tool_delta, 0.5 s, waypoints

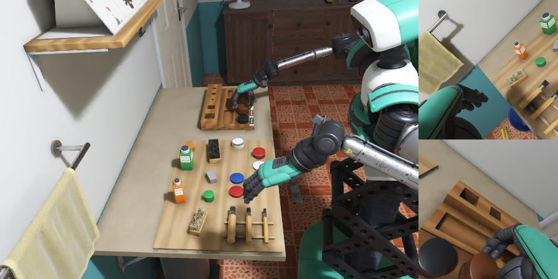R 96 799 1378, -10 99 2, -97 -11 22, 45, tips 14 16 124, 24 76 125, 6 75 125, -10 42 56, -22 42 51. L 110 594 585, 0 100 0, 97 0 -26, 96, tips 15 12 123, 21 -106 124, 4 -106 125, -13 -107 122, -28 -104 102. Base. Camera 857, -5 58 81, 100 8 0

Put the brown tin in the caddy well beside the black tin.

R501494511501500500485t501515497i499493499m500491498r500501500l501499501 L500500500 B500500500
